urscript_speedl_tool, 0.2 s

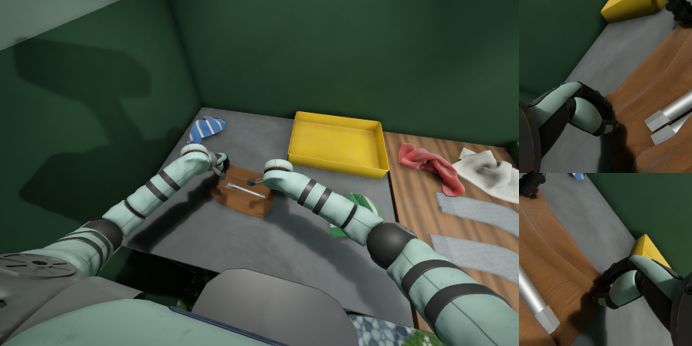R 43 589 387, 0 100 0, 16 0 99, 20, tips 13 23 104, 18 56 105, 4 56 105. L -152 589 435, 0 100 0, -31 0 -95, 21, tips 13 -22 105, 17 -56 106, 3 -56 105. Base. Head 14 49. Camera 1382, -2 81 58, 100 2 0

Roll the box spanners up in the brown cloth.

speedl(in_tool([0.000, 0.000, 0.000, 0.00, 0.00, 0.00]), a=5) # right
rq_move(217) # right
set_thumb([0.000, 0.018, 0.000]) # right
set_index([0.000, -0.015, 0.000]) # right
set_middle([0.000, -0.020, -0.003]) # right
speedl(in_tool([0.000, 0.000, 0.000, 0.00, 0.00, 0.00]), a=5) # left
rq_move(219) # left
set_thumb([-0.001, -0.018, 0.000]) # left
set_index([0.000, 0.021, 0.000]) # left
set_middle([0.000, 0.019, 0.000]) # left
set_base([0.000, 0.000, 0.00])
set_head([0.00, 0.00])
